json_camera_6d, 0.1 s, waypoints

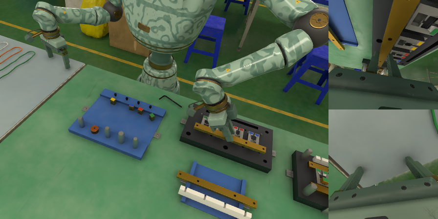R -476 -222 1007, -11 68 73, -80 -50 35, 110. L 216 82 732, 44 75 50, 36 -65 67, 21. Base. Camera 644, 11 -68 -73
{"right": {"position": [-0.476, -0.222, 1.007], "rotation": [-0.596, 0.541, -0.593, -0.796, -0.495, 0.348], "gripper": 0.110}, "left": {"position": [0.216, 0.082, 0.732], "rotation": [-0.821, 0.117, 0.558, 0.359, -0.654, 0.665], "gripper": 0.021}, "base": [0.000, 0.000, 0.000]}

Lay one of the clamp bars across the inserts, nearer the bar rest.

{"right": {"position": [-0.476, -0.222, 1.008], "rotation": [-0.596, 0.541, -0.593, -0.796, -0.495, 0.348], "gripper": 0.110}, "left": {"position": [0.219, 0.081, 0.745], "rotation": [-0.821, 0.117, 0.559, 0.359, -0.657, 0.664], "gripper": 0.000}, "base": [0.000, 0.000, 0.000]}
